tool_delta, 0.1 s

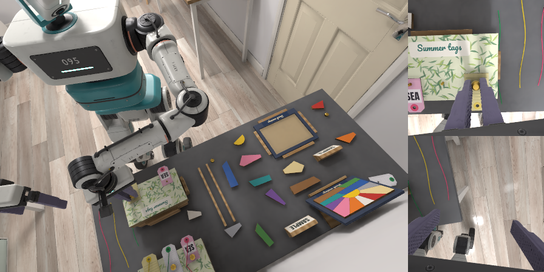R -563 620 105, 0 100 1, -99 0 -11, 128. L -310 690 151, 0 100 1, -85 1 -52, 14. Base. Camera 1598, -8 88 47, 100 9 0

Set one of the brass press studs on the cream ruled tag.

R500499500 L500500509500500500486 B500500500
